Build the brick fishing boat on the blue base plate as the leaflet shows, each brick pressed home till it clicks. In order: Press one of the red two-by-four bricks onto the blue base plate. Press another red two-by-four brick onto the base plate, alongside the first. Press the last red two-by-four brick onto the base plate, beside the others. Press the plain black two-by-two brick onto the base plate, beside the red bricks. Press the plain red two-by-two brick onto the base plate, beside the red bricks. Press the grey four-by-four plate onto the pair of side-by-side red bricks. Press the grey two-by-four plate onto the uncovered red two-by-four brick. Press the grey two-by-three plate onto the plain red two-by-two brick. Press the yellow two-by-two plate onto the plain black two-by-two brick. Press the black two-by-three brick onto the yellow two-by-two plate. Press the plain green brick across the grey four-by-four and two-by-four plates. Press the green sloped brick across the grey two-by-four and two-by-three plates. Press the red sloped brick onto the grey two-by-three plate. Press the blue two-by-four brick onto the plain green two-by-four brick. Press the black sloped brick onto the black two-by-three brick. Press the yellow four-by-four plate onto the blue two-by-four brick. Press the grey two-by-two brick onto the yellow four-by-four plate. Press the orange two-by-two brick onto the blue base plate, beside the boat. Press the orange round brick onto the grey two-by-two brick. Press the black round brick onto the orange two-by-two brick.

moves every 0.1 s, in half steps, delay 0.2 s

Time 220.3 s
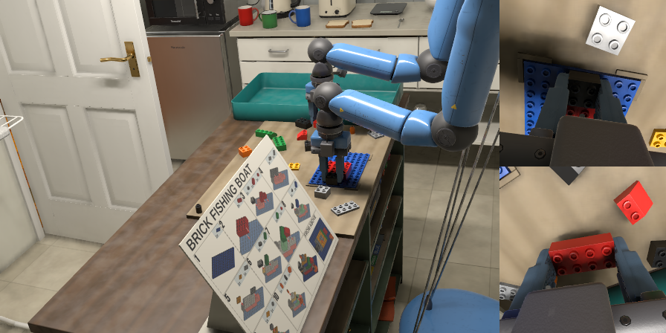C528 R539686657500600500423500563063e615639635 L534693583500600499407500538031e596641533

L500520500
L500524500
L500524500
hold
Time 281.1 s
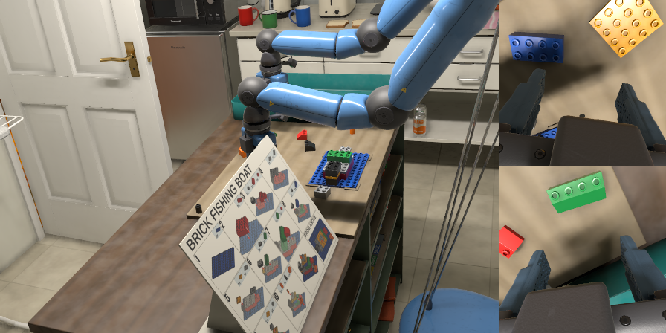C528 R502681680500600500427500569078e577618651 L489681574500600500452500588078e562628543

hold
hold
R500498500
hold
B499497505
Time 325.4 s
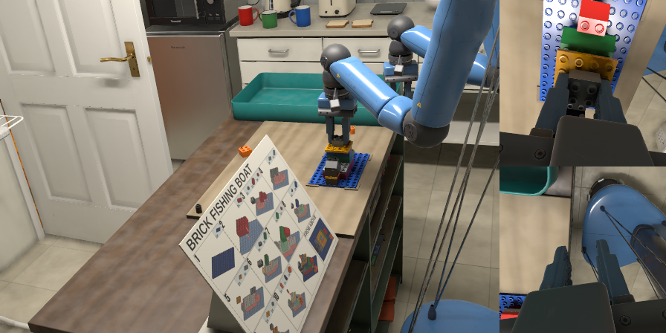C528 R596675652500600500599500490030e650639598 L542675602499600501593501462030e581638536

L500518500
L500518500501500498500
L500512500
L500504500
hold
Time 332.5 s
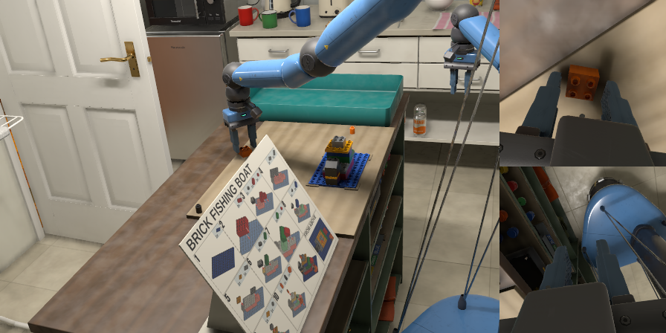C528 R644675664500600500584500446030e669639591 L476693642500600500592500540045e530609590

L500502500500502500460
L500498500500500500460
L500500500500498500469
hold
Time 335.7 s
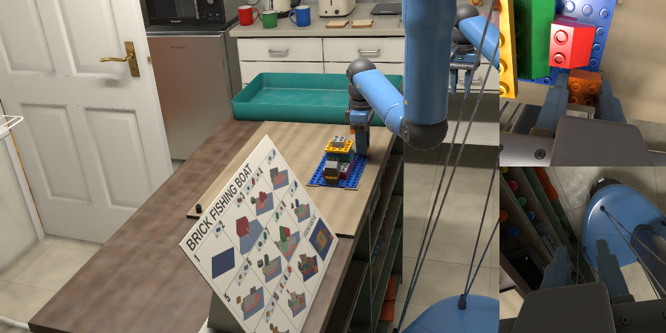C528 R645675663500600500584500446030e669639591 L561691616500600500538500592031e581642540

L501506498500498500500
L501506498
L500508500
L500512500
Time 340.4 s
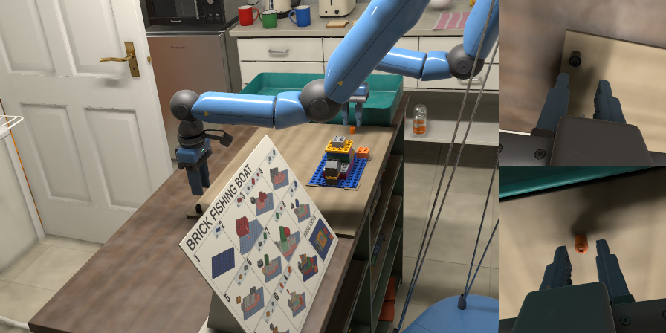C528 R561689659500600500593500463030e633636626 L447685566501600500537500593030e525622552

hold
hold
L500500500
R500502500 L498502499
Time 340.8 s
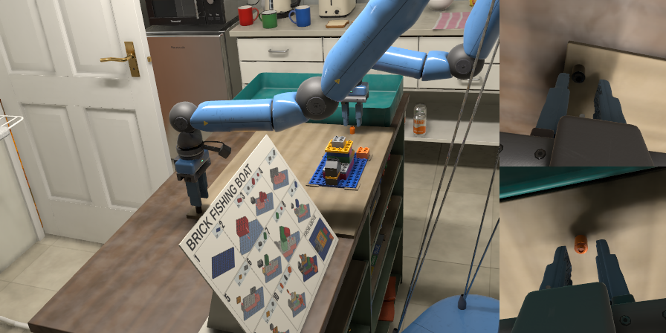C528 R561689659500600500593500463030e633636626 L447689566500600500537500593030e525622552

R497512501 L493504496
R496522503502500501500 L489508495
R499522502 L493514496
R500520500500500500470 L498520499
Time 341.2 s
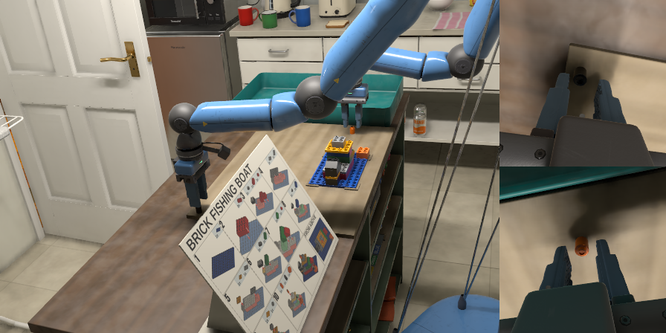C528 R560692659500600500593500463030e633636626 L445690566500600500537500593030e523620552

L501520498
R500502500 L500516500500500500470
L500508500
L500502500
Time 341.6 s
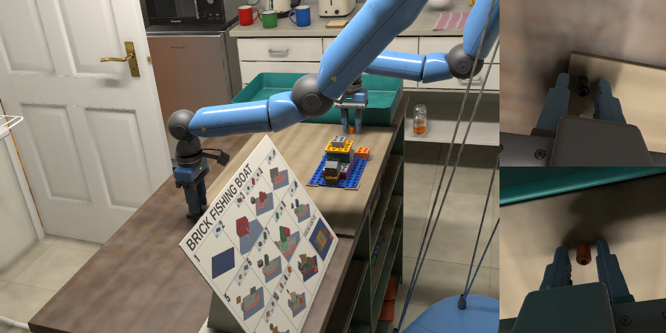C528 R560695659500600500593500463022e633636626 L445694566500600500537500593030e522619552

hold
hold
hold
hold
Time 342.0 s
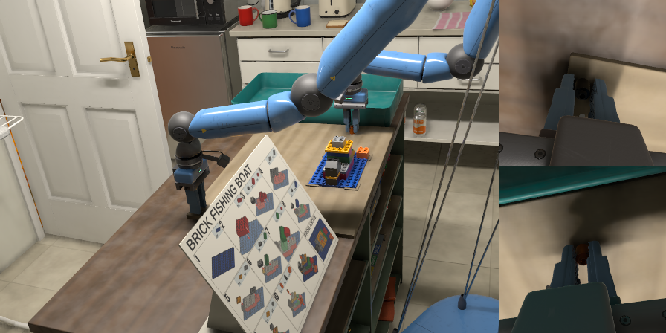C528 R560695659500600500593500463015e633636626 L445695566500600500537500593015e522619552

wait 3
R501496498
R498480495500496500500
R497460485500492500500 L500496500
R487446455500482500500 L500486500
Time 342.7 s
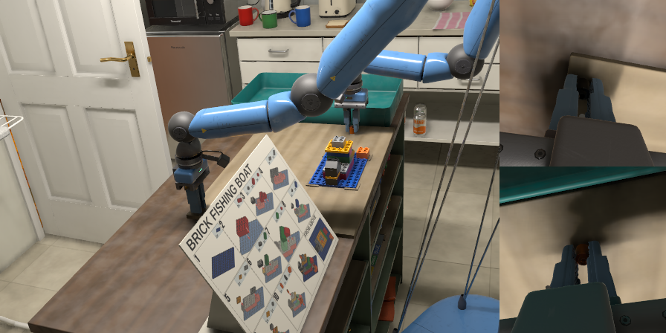C528 R560693659500600500593500464015e633636626 L445695566500600500537500593014e522619552

R477442423500472500500 L500474500
R472444402500464500500 L503462499
R469450394500460500500 L501456498
R468454391498458499500 L501472498
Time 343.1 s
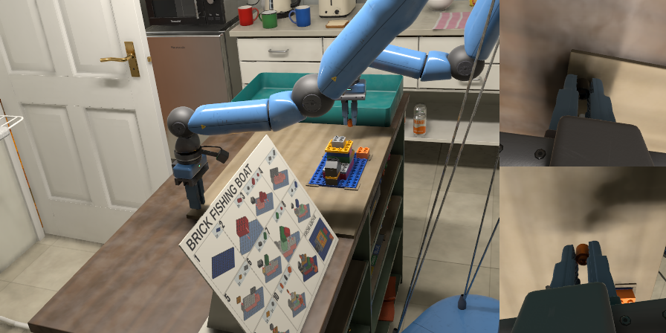C528 R556681644500600501599500483015e632636621 L445689566500600500537500593014e523620552

R467454393498456499500
R467454393499456502500
R467458393499458502500
R469466399499464502500 L500498500
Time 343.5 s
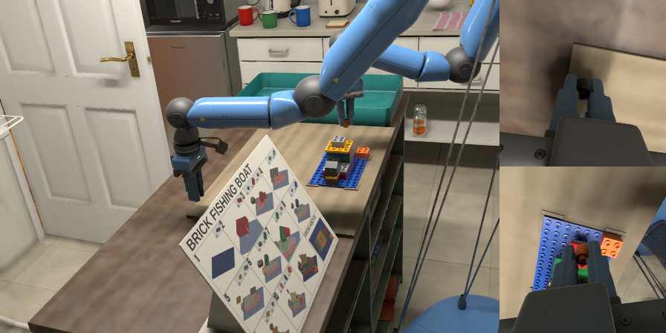C528 R549670620499600501599501516015e626634615 L445686566500600500537500593014e523620552

R474478410499472502500
R484500440500482500500
R491518469499490497500
R497516489
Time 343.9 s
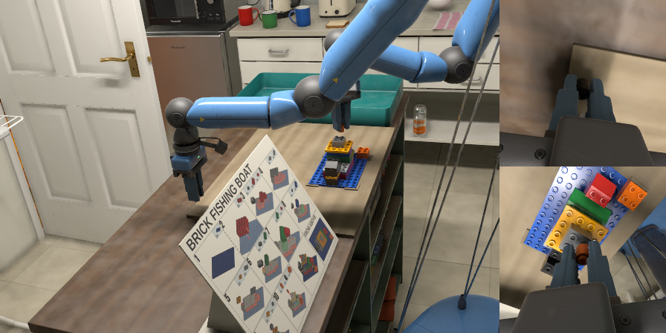C528 R543666601499600501593501538015e620631608 L445686565500600500537500593014e523620552

R500506500
hold
hold
hold
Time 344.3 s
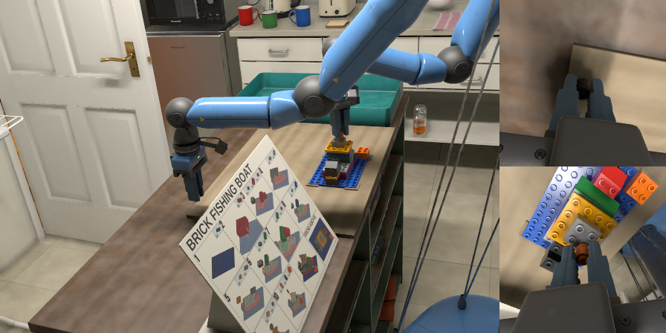C528 R543668600500600500592500539015e620631608 L445686566500600500537500593014e523620552

R501502498
R501506498
R500508500500498500500
R502508501
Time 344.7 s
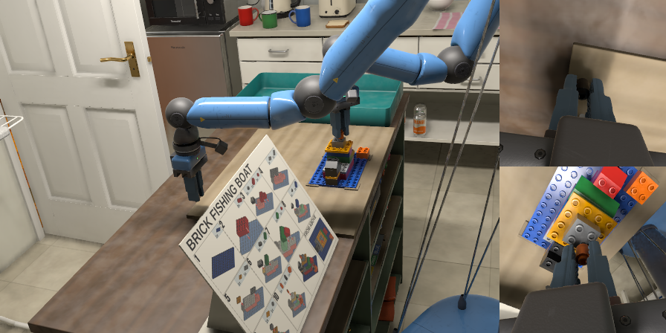C528 R543669599500600500592500539015e620631608 L445686565500600500537500593014e523620552

R502508501
R502512501
R502516501
R502520501
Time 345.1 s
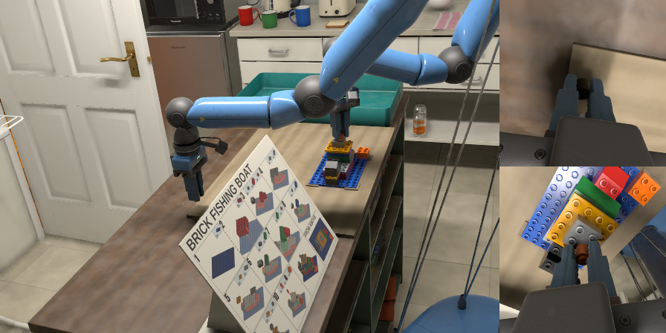C528 R543670599499600500592501540015e620631608 L445686565500600500537500593014e523620552

R502522501
hold
R502516501
R502512501
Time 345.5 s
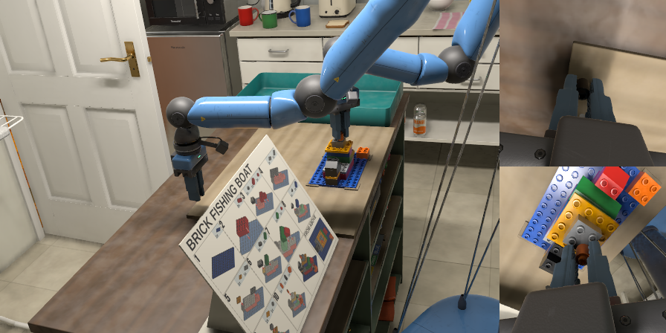C528 R543670599499600500592501540015e620631608 L445686565500600500537500593014e523620552

R502510501
hold
hold
R503504499501502498500
R504498500
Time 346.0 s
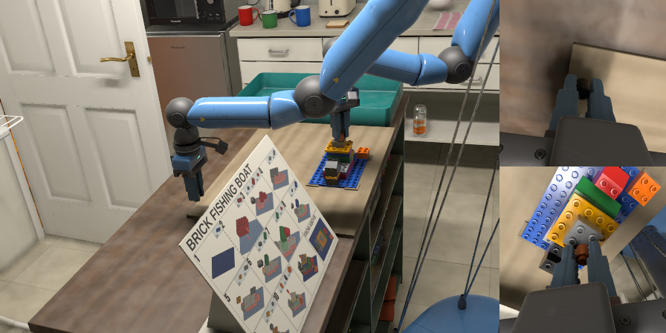C528 R543670599499600500592500540015e620631608 L445686565500600500537500593014e523620552

R502496501
R500498500
R500500500502500501500
hold
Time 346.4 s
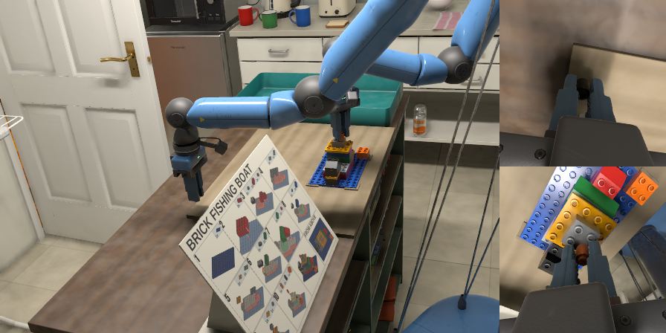C528 R543669599500600501592499539015e620631608 L445686566500600500537500593014e523621552

R501502498
hold
R503500499
R502500501
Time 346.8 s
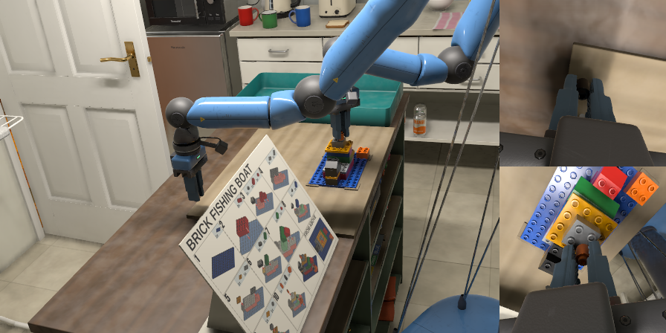C528 R543670599500600501592500539015e620631608 L445686566500600500537500593014e523620552

hold
R499502502
hold
R500504500
R500508500
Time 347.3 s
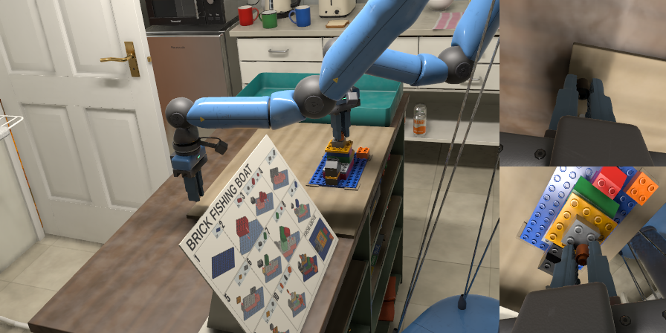C528 R543670599500600501592500539015e620631608 L445686565500600500537500593014e523620552

R500512500
R500516500
R500520500
hold
hold
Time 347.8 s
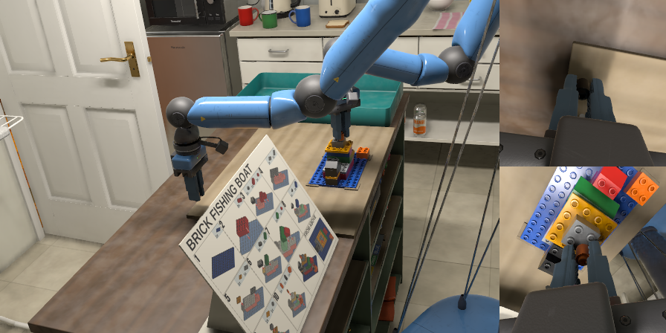C528 R543670599499600502592500539015e620631608 L445685566500600500538500593014e523620552

R500516500
R500512500
R500510500
hold
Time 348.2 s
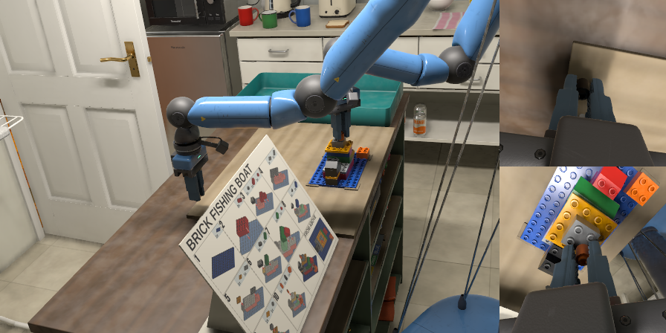C528 R543670599499600502592500539015e620631608 L445686566500600500537500593014e523620552

hold
R500504500
R499498502498500499500
hold
R498498499
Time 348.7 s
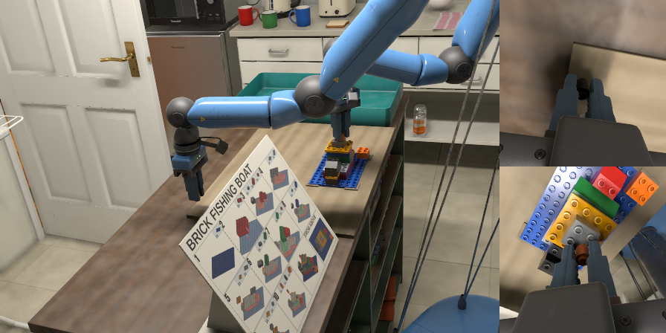C528 R543670599500600501592500539015e620631608 L445686565500600500537500593014e523621552

R499500497
hold
R503500499
hold
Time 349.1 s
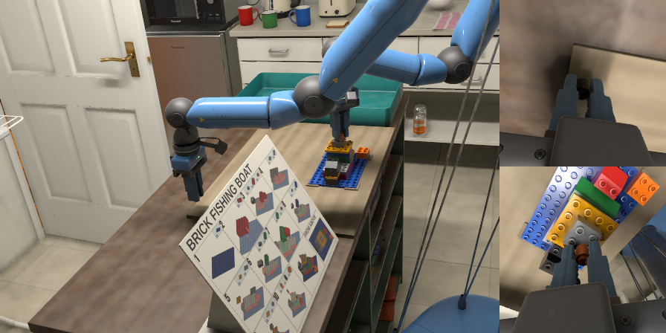C528 R543670599500600501592500539015e620631608 L445686566500600500537500593014e523620552

R502502501
R501502503
R499502502
hold
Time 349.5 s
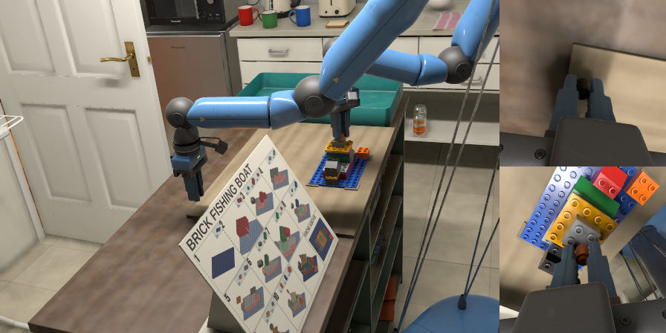C528 R543670599500600501592500539015e620631608 L445686566500600500537500593014e523620552

hold
R500502500
R500506500
R500510500
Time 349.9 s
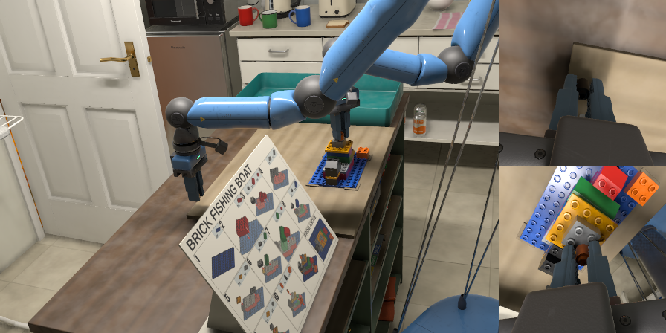C528 R543670599500600501592500539015e620631608 L445686566500600500537500593014e523620552

R500512500
R500512500
R500514500
hold
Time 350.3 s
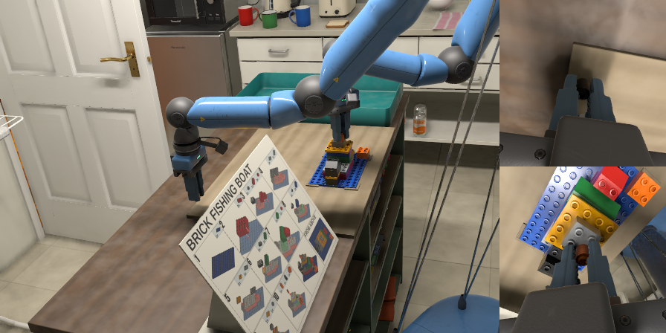C528 R543671599500600501592500539015e620631608 L445686566500600500538500593014e523620552

R500508500
R500504500500500500500
hold
R500502500
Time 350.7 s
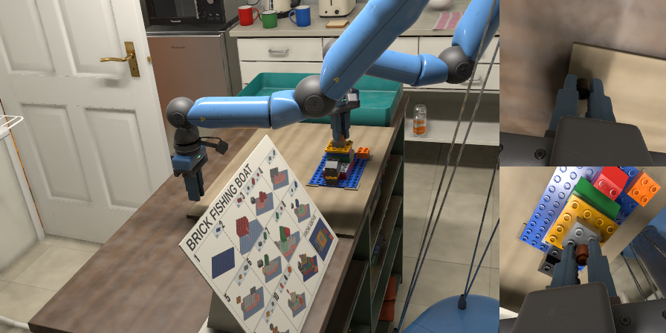C528 R543671599500600501592500539015e620631608 L445686566500600500537500593014e523621552

hold
hold
R500502500500500500510
R500502500500500500509
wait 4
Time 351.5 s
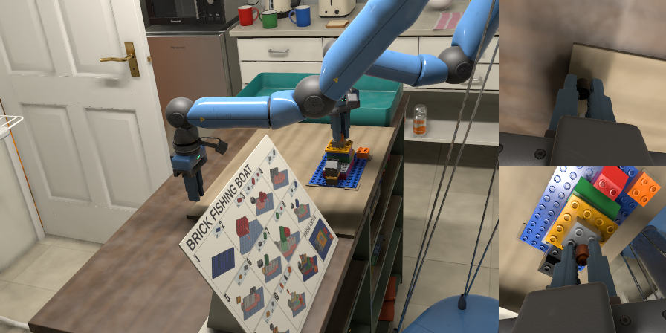C528 R543671599500600501592500539023e620631608 L445686566500600500537500593014e523620552

R500492500 L505494503
R500476500501500503500 L515482506
R500464509500500504500 L539474516
R499462524499500506500 L573472529
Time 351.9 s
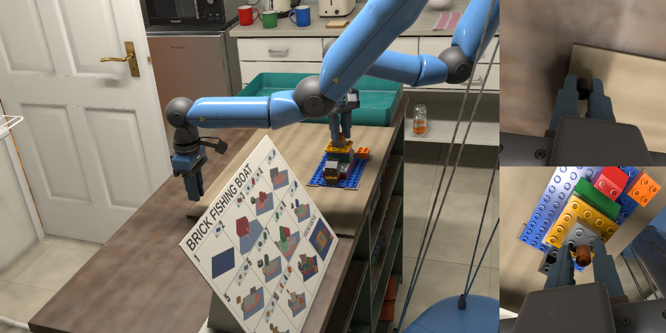C528 R543670600500600501592500539024e620631608 L445685566500600500537500593014e525622552

R498474553499500506538 L597474539
R496492586500500500500 L608474544501500503500
R494506605500500496500 L611476546502500505500
R493514611501500494500 L611478546504500506500
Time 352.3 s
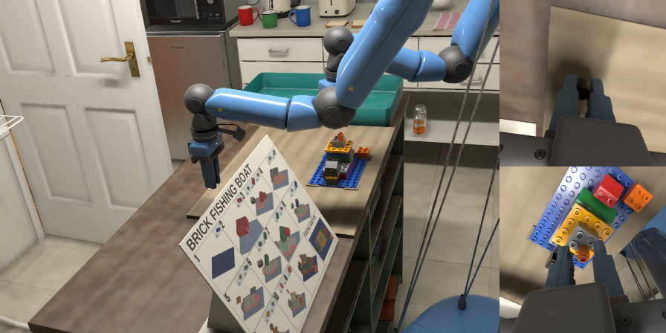C528 R542663608496600500592504539024e620631612 L462679573499600500538500593014e542632553

R492516613500500496500 L611478546504500505500
R492518613 L611476546504500505500
R493518611 L614476545505500503500
R493516611 L614476545507500504500
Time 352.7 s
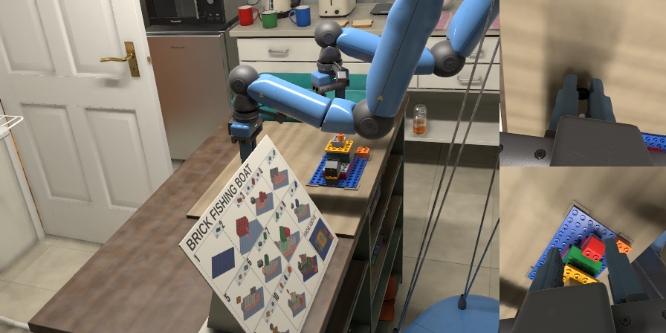C528 R540667633500600500592500539060e616629621 L486673583493600502538500593014e562639550

R492516613 L613476547507500504500
R492518613 L612476549508500502500
R491518610 L612476549511500501500
R493516606 L613476547512500499500
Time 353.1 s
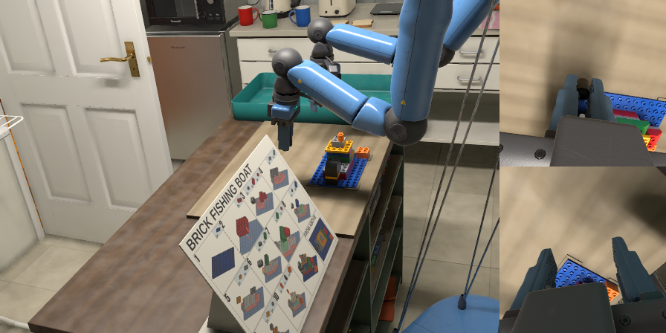C528 R538671658500600500592500539062e612624632 L511668593489599507538497593014e577641545

R495512589 L615476548510500498500
R494508564 L614474550511502497500
R496504538 L611480546510502494500
R499502515 L605494540506500492500
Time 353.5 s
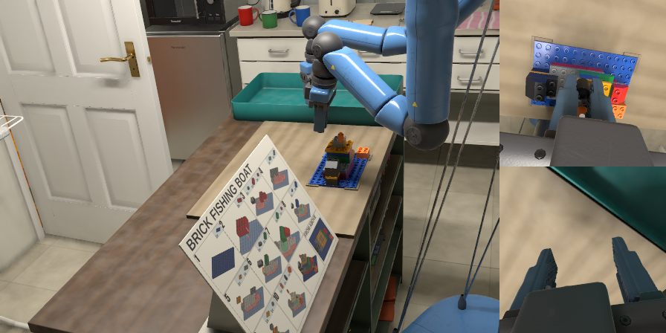C528 R537674679500600500592500539062e607617642 L536662604489598514538491592014e583641537

L588516534503500490500
L568544526498502490500
L545572517495502493500
L525594508493500496500
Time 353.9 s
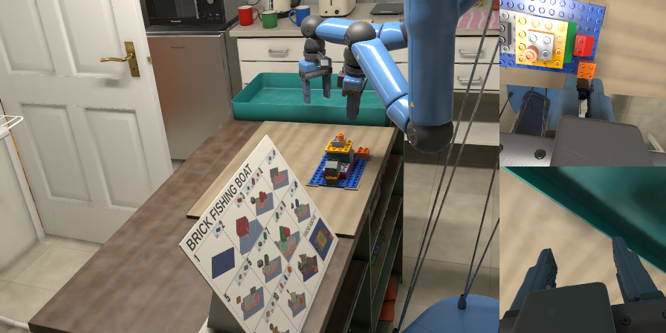C528 R537675683499600500592500539062e607616643 L557663613494598518538486592014e583641534

L511594501487500495500
L505572496477500493500
L503544495477500493500
hold
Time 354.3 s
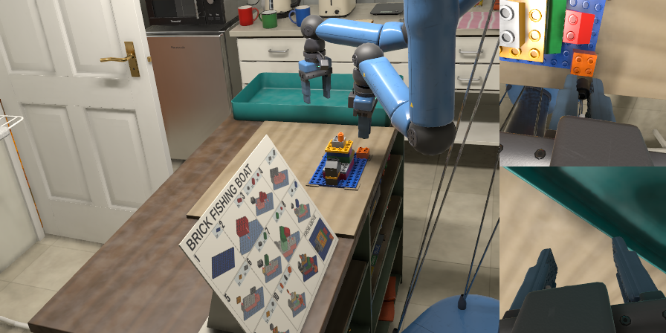C528 R537675682499600500592500539062e607616643 L562682614498600508538493592014e583641535

L500502500496500500500
hold
hold
hold
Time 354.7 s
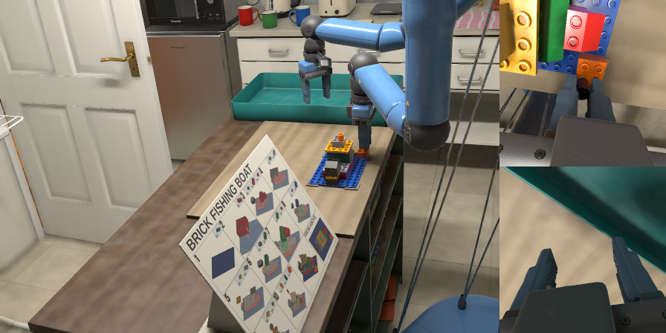C528 R537675683499600500592500539062e607616643 L562686614500600500538500593014e582642538

L500500500
hold
hold
L500502500
hold
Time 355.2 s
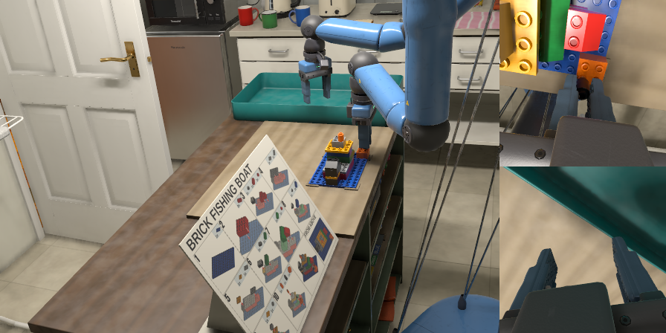C528 R537675683499600500592500539062e607616643 L562686613500600500538500593014e582642538

hold
hold
L500502500
L498504499502498501500
L498504499
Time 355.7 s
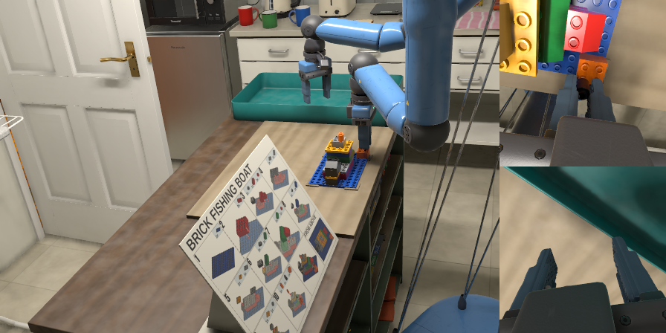C528 R537675683499600500592500539062e607616643 L562686613500600500538500593014e582642538

L500504500
L500506500
L500506500
L500508500
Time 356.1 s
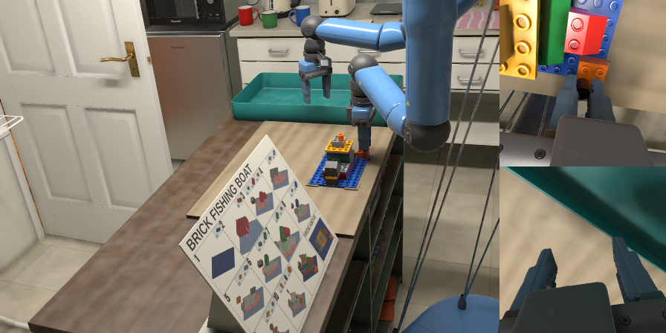C528 R537675682499600500592500539062e607616643 L561687613500600500537500593014e582641537

L500510500
L500512500
L500512500
hold
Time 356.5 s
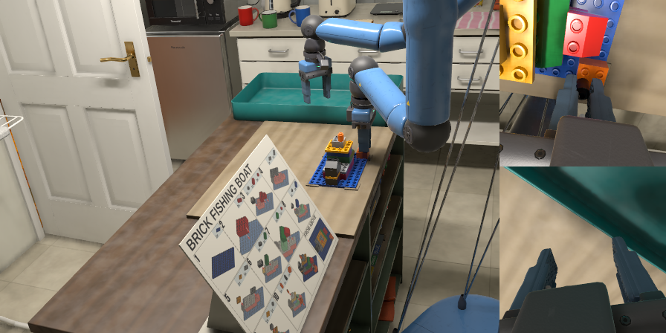C528 R537675682499600500592500539062e607616643 L561688613500600500537500593014e582641537

hold
L500508500
L500504500
L500502500
hold
